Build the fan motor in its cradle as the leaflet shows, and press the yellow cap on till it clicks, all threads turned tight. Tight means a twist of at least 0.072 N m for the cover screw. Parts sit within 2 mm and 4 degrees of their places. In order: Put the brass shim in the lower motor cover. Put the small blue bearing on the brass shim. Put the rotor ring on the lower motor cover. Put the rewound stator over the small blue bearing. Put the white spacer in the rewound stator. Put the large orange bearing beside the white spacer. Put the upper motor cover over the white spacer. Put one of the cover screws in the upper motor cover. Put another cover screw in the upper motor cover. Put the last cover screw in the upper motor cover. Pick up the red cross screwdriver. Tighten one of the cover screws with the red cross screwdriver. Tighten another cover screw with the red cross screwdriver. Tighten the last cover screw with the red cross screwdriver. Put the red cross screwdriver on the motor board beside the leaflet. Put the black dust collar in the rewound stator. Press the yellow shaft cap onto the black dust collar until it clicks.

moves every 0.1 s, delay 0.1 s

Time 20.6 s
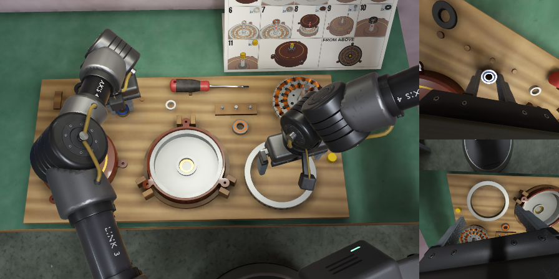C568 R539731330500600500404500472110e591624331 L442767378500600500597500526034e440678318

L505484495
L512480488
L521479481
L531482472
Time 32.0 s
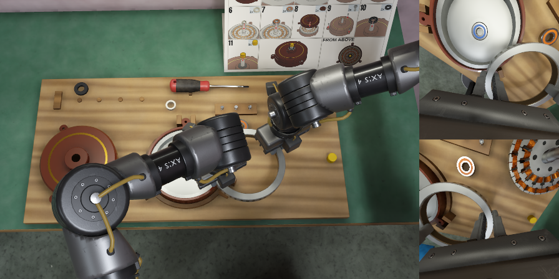C568 R534754347500600499587501549015e591655347 L500753328501600500588499548016e454665293

R460497502 L459497501
R460497503 L459498502
R459497503 L459498502
R460498503 L459498502
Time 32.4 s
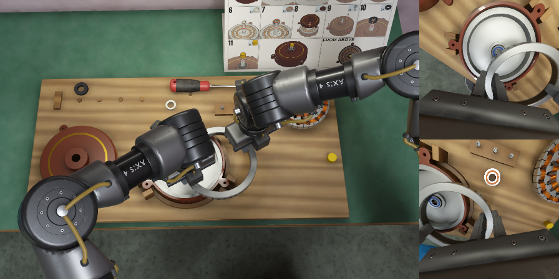C568 R518753348500600499587500549015e576657344 L484753329501600500588499548016e444663288

R462498502e465503485 L462498501
R469499502 L468499501
R476500502 L475501501
R486501502 L485501501
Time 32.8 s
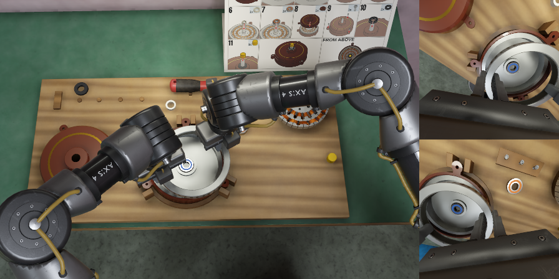C568 R503753348500600499587501549015e562659339 L469753329501600500588499548016e435664283

R493501502 L493501501
L498500500
hold
hold
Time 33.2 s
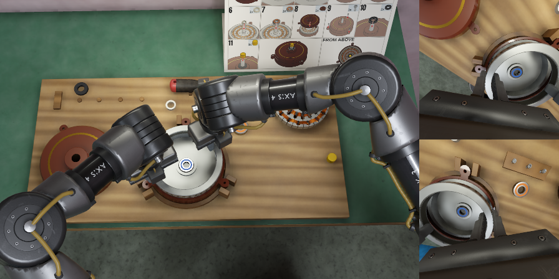C568 R500754349500600499587501550015e558660337 L466754330500600500588500548016e433664282

hold
hold
R501499501 L500500500
R501501501 L500502501
R501503502 L500504501
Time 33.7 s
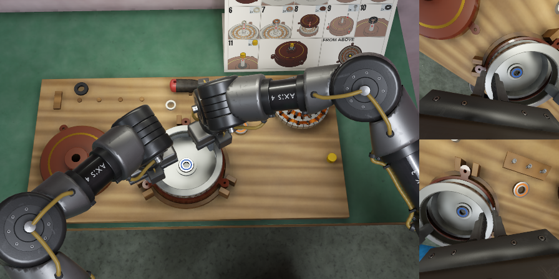C568 R500755349500600499587501549015e558660337 L466754330501600500588499548016e433665282

R501505502 L500505501
R501505501 L501506500
R501505501 L501506500
R501505500 L501506499
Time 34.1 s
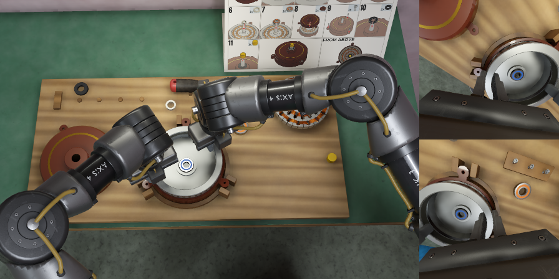C568 R500757350500600499587501549015e558662338 L466757331501600500588499548016e433666283

R501505500 L500506499
R501505500 L500505499
R501504500 L500505499
hold
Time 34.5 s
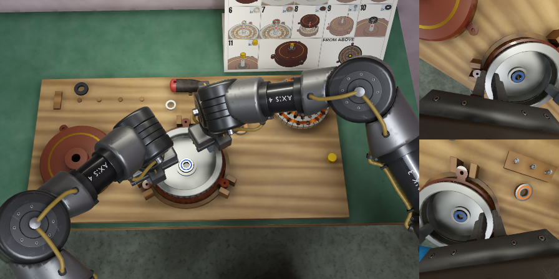C568 R500759350499600500587501549016e557664338 L466759331500600500588500548016e433668283

hold
hold
hold
R501500500500501500512 L501501499499499500512
hold
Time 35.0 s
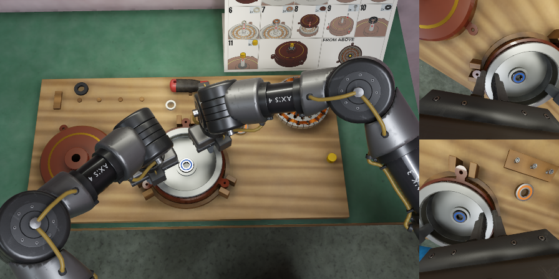C568 R500760350499600500587501549015e557664338 L466760331500600500588499548016e433668283

hold
hold
hold
L500499500
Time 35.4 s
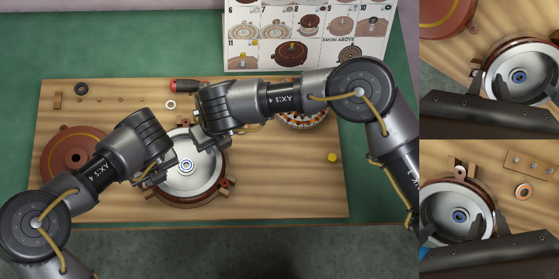C568 R501760350500600500587500549027e557664339 L466760330500600499587500549028e433669284

R500498500 L500498500
R500496500 L500495500
R501491500 L499489500501499500500
R502485500 L497483500501497500500
R507480503500499500512 L491477502500492500500e500484494
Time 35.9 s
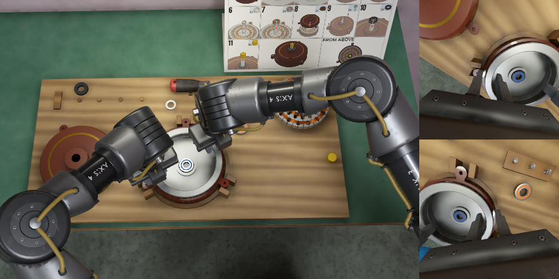C568 R501758350500600500587500549027e558663338 L466758331500600500587500549028e433667283

R514478507500498500500 L481473505500484500500e499481492
R525479514500496500500 L469473509500473500500e498479489
R534482519500495500500 L460474511500464500500e496485490
R541484523499495500500 L453475513500458500500e498485491
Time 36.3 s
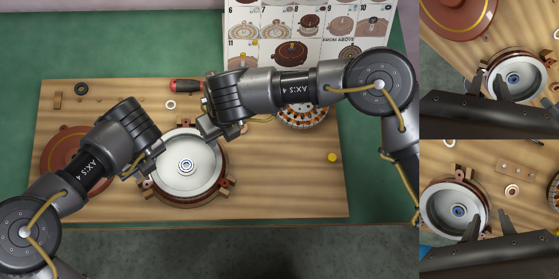C568 R506750353499600500586501551039e564657339 L459748332500600500574500567028e432660279

R544485525499494499500 L450475514500456500500e500489495
R546485525500494499500 L451476513500458500500e502494499
R547485525500494500500 L456478511500462500500e506495502
R546485525500494500500e541494507 L466483509500470501500e509495504
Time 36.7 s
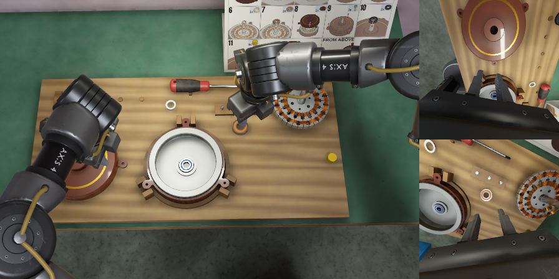C568 R523744363500600500582500558039e579651342 L439738338501600500524499597028e432656277

R546485525500494500500e538496505 L478488507500480501500e509497505
R544486525500494500500e536499505 L488494504500489501500
R542489523500494499500e533502504 L494498501
R535494519500495499500e525502503 L498499500500499500500
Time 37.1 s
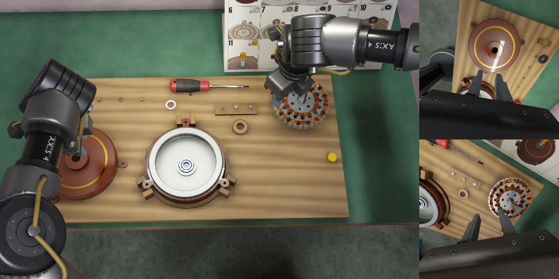C568 R542738373499600499576501565039e596649344 L429733341500600500492500600028e435655278

R526500514500496499500
R517504509
R508506505
R502505502
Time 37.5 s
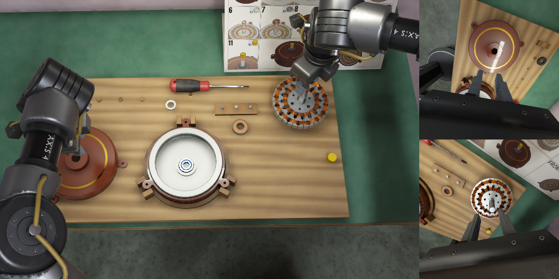C568 R553737379500600499572501569039e603650346 L428732341500600500491500600028e435655278

R500503500
hold
hold
hold
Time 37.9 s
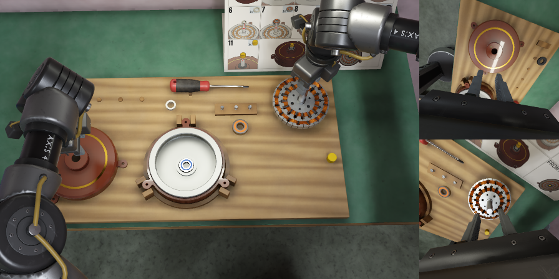C568 R554738379500600499572500569039e604651346 L428733341500600500491500600028e435655278

hold
R499504501
R499509502
R500515502
R500519501
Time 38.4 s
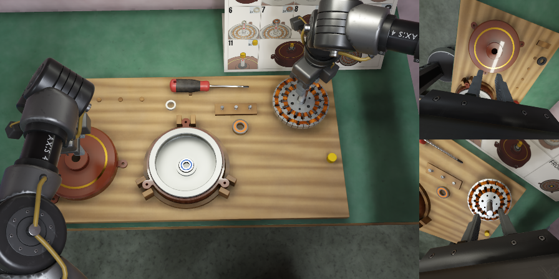C568 R554741380500600499572500569039e603652347 L428732341500600500491500600028e435655278

R500521500 L501500500
R500521500e504519508
R500519500e503520508
R501516500e503514505
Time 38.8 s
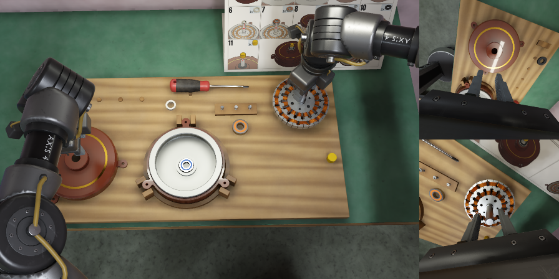C568 R554749380500600499572500569039e603658349 L428733341500600500491500600028e435655278

R500511500
R500506500
hold
R500501500
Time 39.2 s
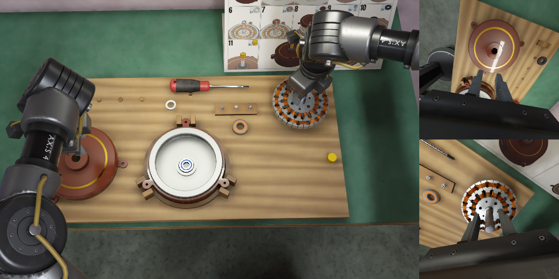C568 R554753380500600499572500569039e604662351 L428733341500600500491500600028e435655278

hold
hold
hold
R500499499500500500460
hold
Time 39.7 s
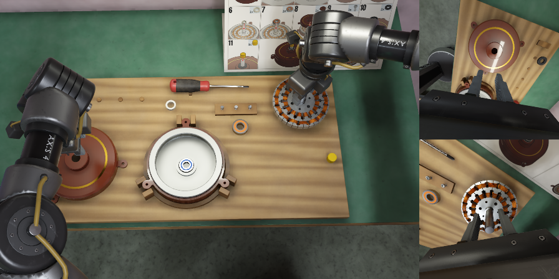C568 R554754380500600499572500569039e604662351 L428733341500600500491500600028e435655278

hold
hold
hold
hold
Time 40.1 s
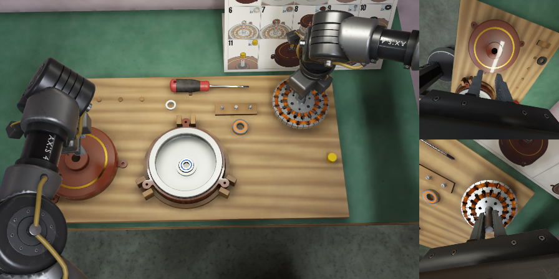C568 R554753380500600499572500569016e604662351 L429733341500600500491500600028e435655278

R500498500
R500496500
R500489500
R500481500
R498473499
R496466496
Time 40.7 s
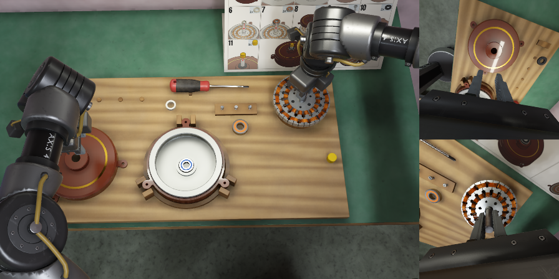C568 R554750381500600499572501569016e604660350 L429733341500600500491500600028e435655278

R489467492
R480475488
R471484483
R463490479
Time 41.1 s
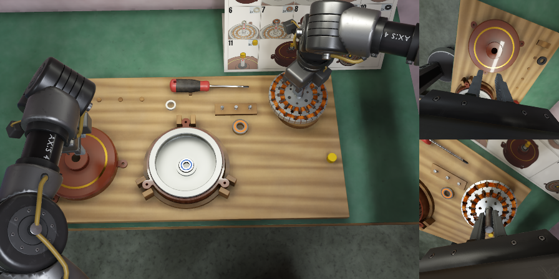C568 R549740377500600499573500569016e601655348 L429732341500600500491500600028e435655278

R458493476
R457494474
R456493473e466497492
R457493473e465497491
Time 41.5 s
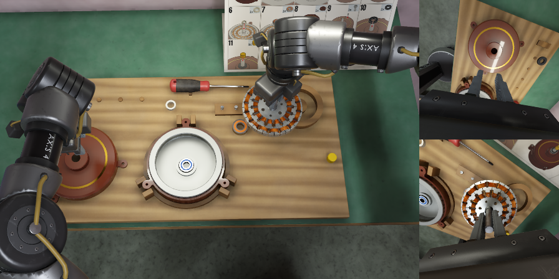C568 R532739368500600499573500569016e589654346 L428733341500600500491500600028e435655278

R456494473e463498489
R457495475e462499487
R457495474e462500485
R458495475e463501484
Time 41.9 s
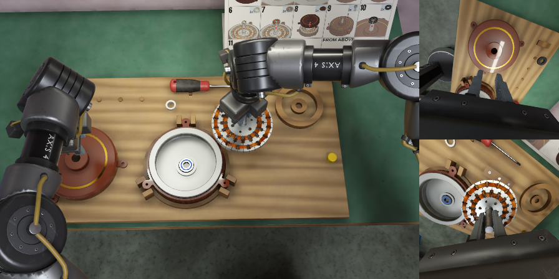C568 R514739358500600499572500569016e574654342 L428733341500600500491500600028e435655278

R457495474e461502481
R456495474e461502478
R458496475e462503477
R461498476e463505476
